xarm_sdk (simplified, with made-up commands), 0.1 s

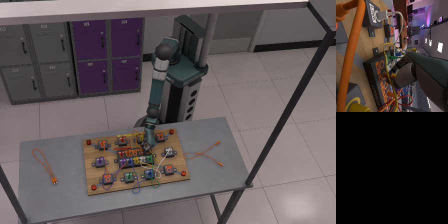R 546 360 61, 60 -12 -79, 24 97 4, 0, tips 13 37 123, 16 59 126, 6 44 67. Base. Camera 1314 1243 1846, -46 -44 -77, -76 64 10
arm.set_servo_cartesian([545.6, 359.7, 61.2, 176.9, 37.8, 164.0])
arm.set_gripper_position(0)
arm.move_thumb(12.6, 37.3, 123.0)
arm.move_index(16.5, 59.3, 125.9)
arm.move_middle(6.4, 44.3, 66.5)
base.move(0.0, 0.0, 0.0)

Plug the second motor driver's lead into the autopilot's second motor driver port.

arm.set_servo_cartesian([547.0, 356.6, 59.9, 177.3, 37.9, 164.1])
arm.set_gripper_position(92)
arm.move_thumb(15.6, 27.8, 124.5)
arm.move_index(14.9, 65.5, 125.4)
arm.move_middle(6.4, 43.8, 73.0)
